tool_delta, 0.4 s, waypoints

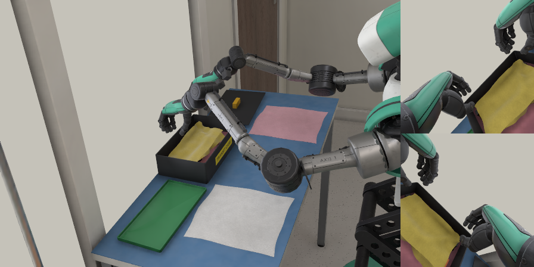R -57 700 1444, -17 98 3, -97 -17 18, 23, tips 15 28 124, 21 65 125, 4 65 125, -13 66 121, -27 68 110. L -130 696 1278, -15 98 12, 76 19 -62, 23, tips 15 -28 124, 21 -66 125, 4 -66 125, -13 -66 122, -28 -68 110. Base. Camera 849, -4 49 87, 100 8 0

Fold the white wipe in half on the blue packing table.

R502500496500500500501t500500501i500500500m500500500r501500500l500500500 L501501496499500500499t500500500i500500500m500499500r500500500l500500500 B500500500
